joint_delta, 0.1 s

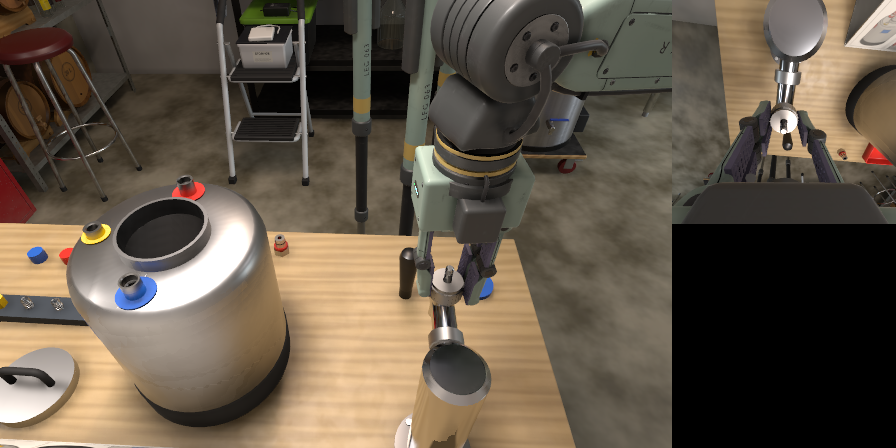R joints 6 109 80 89 71 99 108, 542 -422 204, 0 0 -100, -44 -90 0, 33. Torso joints 618. Base. Camera 744 -640 553, -66 31 -69, 46 89 -4

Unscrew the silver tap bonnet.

R496524523500476477236490 B500500500
